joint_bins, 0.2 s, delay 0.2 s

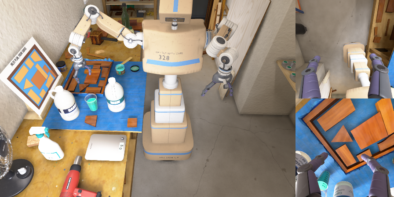R joints 29 128 -52 108 -63 26 -55, 138 -628 128, 0 -1 -100, -80 60 0, 89, tips 0 -53 146, 0 52 147. L joints 135 -5 -147 52 -78 70 -140, 470 199 284, 0 0 -100, 0 -100 0, 126, tips 0 75 146, 0 -74 147. Torso joints 533. Base. Camera 1241 -136 1056, -69 -3 -72, -2 100 -3

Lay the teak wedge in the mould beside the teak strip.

116 132 145 130 127 137 97 180 128 128 128 128 128 128 128 128 128 128 128 128 128 255 128 128 128 128 128 128 128 128 128 128
